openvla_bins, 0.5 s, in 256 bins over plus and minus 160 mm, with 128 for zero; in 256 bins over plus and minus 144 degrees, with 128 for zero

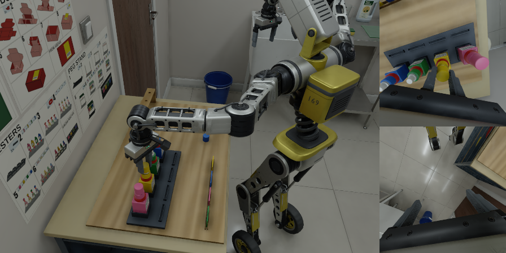R 360 -417 1458, -2 77 64, -82 35 -45, 110. L -151 135 999, -2 77 64, -61 50 -62, 28. Base. Camera 899, 2 -77 -64

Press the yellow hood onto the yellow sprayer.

128 128 128 128 128 128 255 128 133 132 128 128 128 35 128 128 128
